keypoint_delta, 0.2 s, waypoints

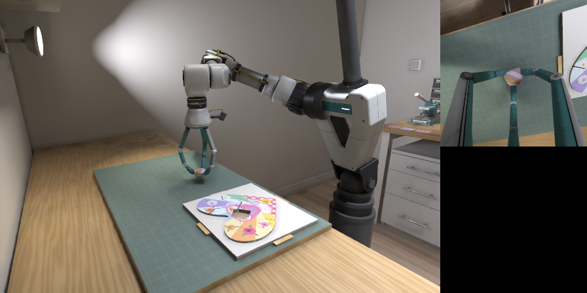R -73 317 814, 0 100 0, -22 0 -98, 38, tips 0 -26 199, 22 13 199, -23 13 199. Base. Camera 1169, -1 28 96, 100 3 0

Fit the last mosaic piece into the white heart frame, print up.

R525486449491500486509500513t500507499i490495498m509495498 B500500500
